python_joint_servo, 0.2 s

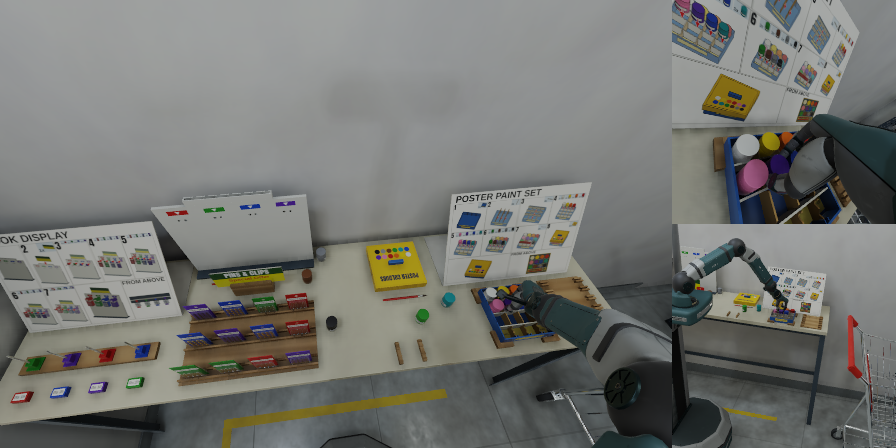R joints -48 58 85 0 9, 490 511 48, -7 7 -100, 76 65 0, 15, tips 15 26 124, 15 67 125, 6 45 63. Torso joints 729. Base. Head 83 52. Camera -51 248 825, 8 62 -78, 99 -12 0
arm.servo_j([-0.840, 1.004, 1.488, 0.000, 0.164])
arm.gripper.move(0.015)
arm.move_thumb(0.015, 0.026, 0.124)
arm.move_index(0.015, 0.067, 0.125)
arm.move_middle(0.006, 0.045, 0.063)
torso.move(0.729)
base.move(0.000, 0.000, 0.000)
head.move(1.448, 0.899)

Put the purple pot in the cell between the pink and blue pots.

arm.servo_j([-0.841, 1.005, 1.487, 0.000, 0.164])
arm.gripper.move(0.000)
arm.move_thumb(0.016, 0.036, 0.122)
arm.move_index(0.016, 0.057, 0.123)
